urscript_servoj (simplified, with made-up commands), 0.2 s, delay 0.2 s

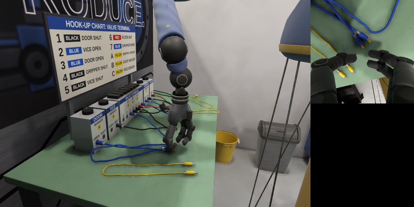R joints 86 20 -125 112 -56 -17 -50, 564 -42 889, 0 1 -100, -67 -75 0, 27, tips 0 -25 158, 15 24 160, -15 24 160. Torso joints 938. Base. Camera 673 596 1287, -3 -94 -33, -100 3 0
servoj([1.4955, 0.3506, -2.1873, 1.9509, -0.9801, -0.2928, -0.8788])
rq_move(210)
set_thumb([0.000, -0.025, 0.158])
set_index([0.015, 0.024, 0.160])
set_middle([-0.015, 0.024, 0.160])
set_torso([0.938])
set_base([0.000, 0.000, 0.0000])

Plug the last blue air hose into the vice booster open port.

servoj([1.4474, 0.3648, -2.1822, 1.8822, -0.9226, -0.2558, -0.9578])
rq_move(211)
set_middle([-0.015, 0.023, 0.160])
set_base([0.000, 0.000, -0.0003])
